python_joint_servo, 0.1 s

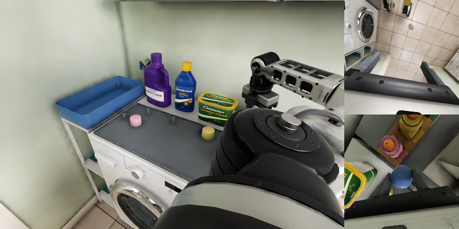R joints 97 136 -94 95 -105 91 90, 33 -675 150, -12 -14 -98, -76 65 0, 53. L joints 152 29 -120 90 -39 97 -130, 379 140 451, 0 0 -100, 0 100 0, 110. Torso joints 471. Base. Head -63 34. Camera 80 -79 513, 37 -74 -56, -89 -45 0
right.servo_j([1.688, 2.372, -1.638, 1.663, -1.838, 1.590, 1.568])
right.gripper.move(0.053)
left.servo_j([2.647, 0.499, -2.093, 1.571, -0.679, 1.698, -2.267])
left.gripper.move(0.110)
torso.move(0.471)
base.move(0.000, 0.000, 0.000)
head.move(-1.101, 0.600)

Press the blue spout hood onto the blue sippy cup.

right.servo_j([1.667, 2.464, -1.578, 1.610, -1.833, 1.593, 1.390])
right.gripper.move(0.040)
left.servo_j([2.645, 0.501, -2.094, 1.575, -0.680, 1.694, -2.266])
torso.move(0.472)
